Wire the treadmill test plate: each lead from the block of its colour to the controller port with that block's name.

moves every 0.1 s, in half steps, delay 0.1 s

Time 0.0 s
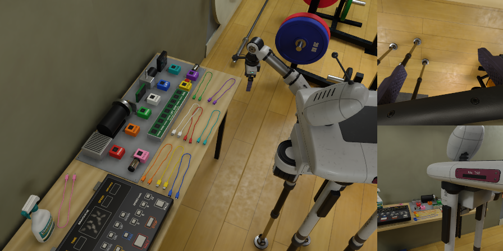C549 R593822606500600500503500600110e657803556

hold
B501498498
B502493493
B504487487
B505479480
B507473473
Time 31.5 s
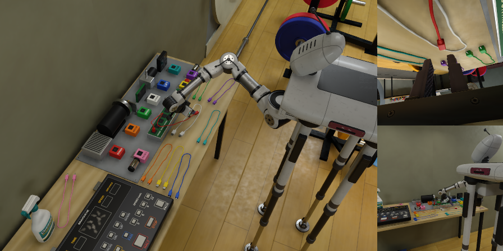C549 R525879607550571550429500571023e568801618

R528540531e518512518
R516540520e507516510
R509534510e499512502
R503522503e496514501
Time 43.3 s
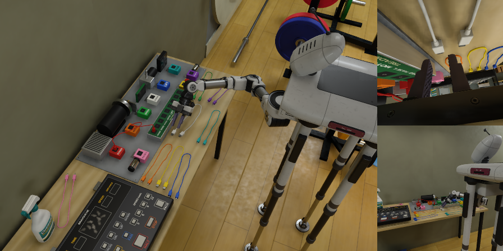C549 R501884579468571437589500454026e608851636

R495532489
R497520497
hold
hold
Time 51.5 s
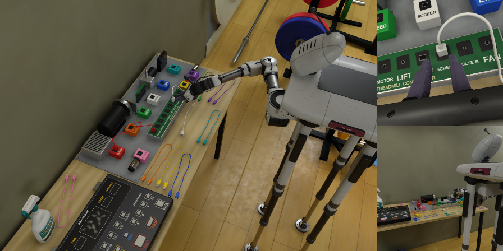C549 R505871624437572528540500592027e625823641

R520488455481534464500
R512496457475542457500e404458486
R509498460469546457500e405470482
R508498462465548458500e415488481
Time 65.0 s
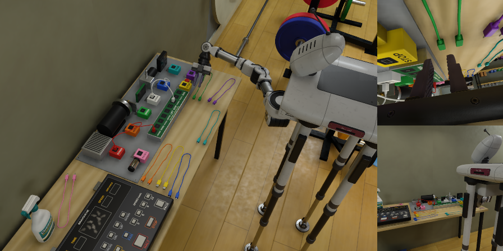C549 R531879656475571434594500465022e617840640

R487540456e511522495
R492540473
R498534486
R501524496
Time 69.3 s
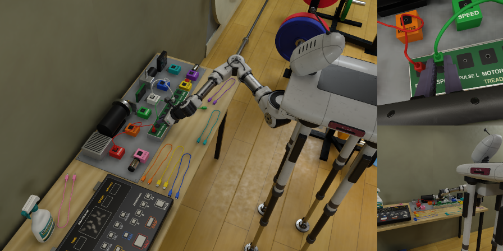C549 R478872580434571527538500593013e578813628

hold
hold
hold
hold
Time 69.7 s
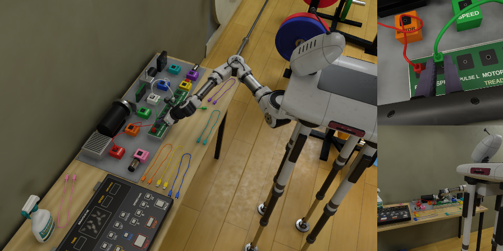C549 R478872580434571527538500593013e578813628

hold
hold
R500508500
R500516500e498504499
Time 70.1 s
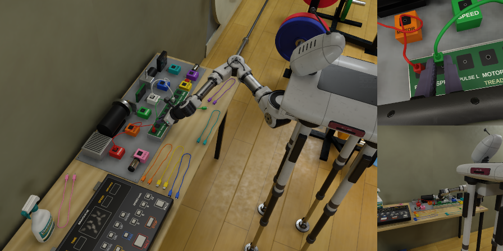C549 R478872580435571527538500593013e578813628

R499522498e495506497
R499520498
R500516500
R502514501
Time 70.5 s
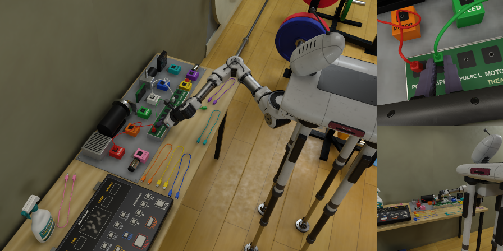C549 R478876580435571527538500593013e577814628

R500510500
R500506500
hold
hold
R500514500499500496500
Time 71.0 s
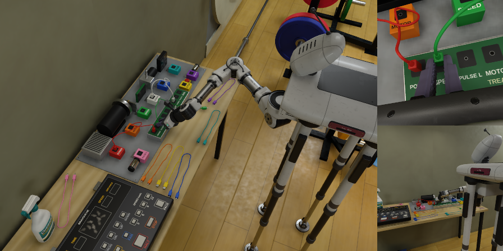C549 R478877580434570527538500593013e577816628

R500522500
R500528500498500494500
R500530500
hold
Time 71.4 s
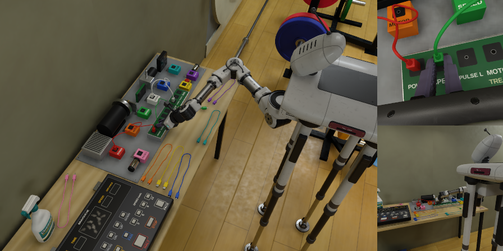C549 R478879580435571527538500593013e577817628

hold
R500514500
R500506500499500496500e500492500
R500500500499500498500
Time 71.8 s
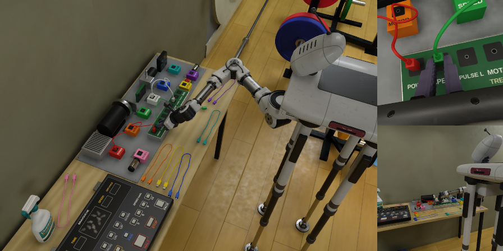C549 R478879580435571527538499593013e577818628

R500498500
R500496500498500501500
hold
hold
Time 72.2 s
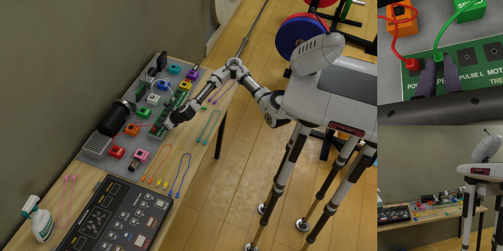C549 R478879580435571527538500593013e577817628

hold
R502496499500500500510
hold
hold
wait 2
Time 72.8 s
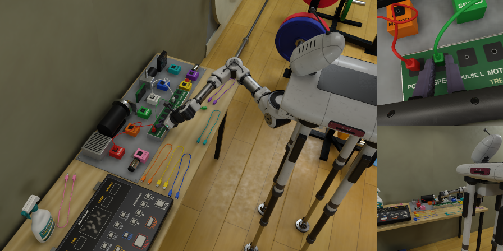C549 R478879580435571527538500593023e577817628

hold
hold
R500502500
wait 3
R517480495
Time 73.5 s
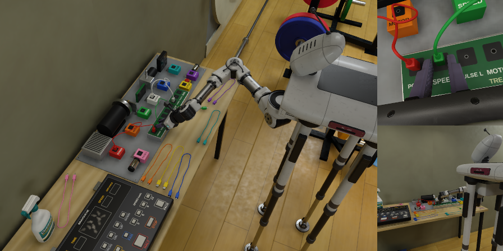C549 R478879580435571527538500593023e577817628

R538460493
R558450506499498496500e545456520
R570458526496496487500
R570472542492490471500
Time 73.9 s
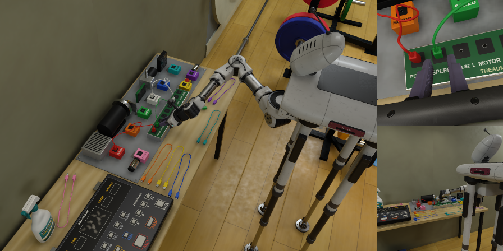C549 R485873579435572526537500593023e582812630

R566484549486484458500
R559494552483480449500
R555496553483480442500
R550500550487478439500
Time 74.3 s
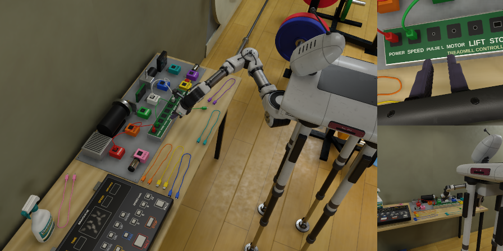C549 R498869588453587515528499596023e596805635

R547502549488476437500
R545504547490476436500e465498487
R545504547494476435500e448498480
R547504547498476434500e438500474
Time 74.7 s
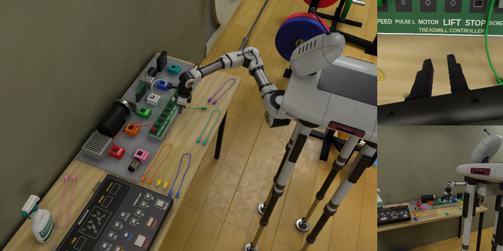C549 R508869598493600501513500599023e595804634

R547506547499476434500e435504471
R548510551502478435500e437504468
R551516554504478436500e436488460
R554520555508478441500e442478458
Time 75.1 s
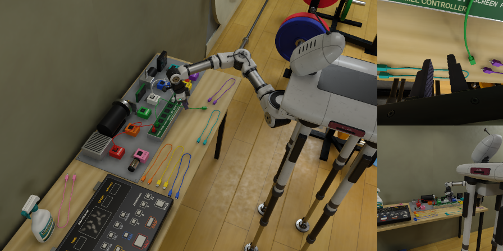C549 R518870607537593501496500600023e583804629

R552522556510480449500e455486465
R551530554508486464500e473490479
R546536549506492477500e491494492
R528524531
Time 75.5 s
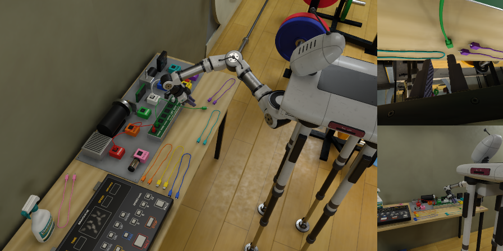C549 R529875618566574511483500599023e574801623

R512512511501498496500
hold
R500500500500500500500
hold
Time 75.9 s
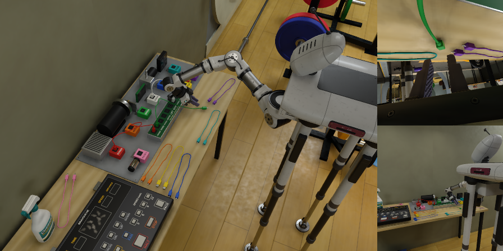C549 R532878622570570513481500598023e574801623

R511504503498498507500
R529514506497492518500
R543526512495488524500
R547534511493486525500
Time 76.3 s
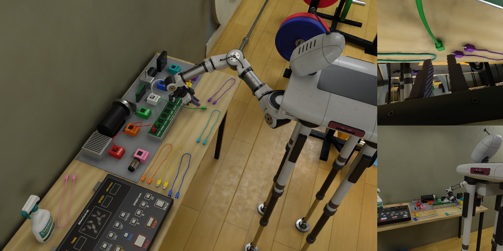C549 R535879622566574514479500598023e578799625

R536538508495490518500e555490526
R523540506496494509500e529502514
R511532503
R504520501
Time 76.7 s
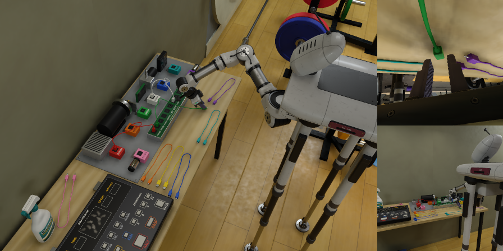C549 R542886624554582516472499596023e589797630

hold
hold
R500498500500500500477
hold
hold
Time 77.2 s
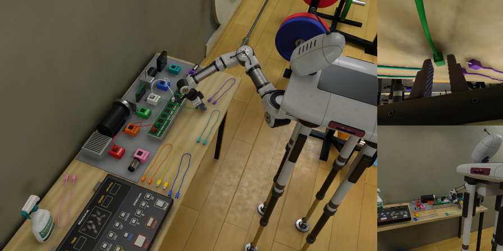C549 R543889624554583516472500596023e589799631

hold
hold
hold
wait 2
R498472499501502502500
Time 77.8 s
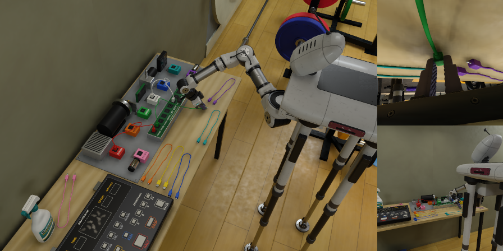C549 R543889624554583516472500596013e590799631

R493444496499502504500
R474418489499506511500e514454490
R455412482496508516500
R435410471493512525500e512480497
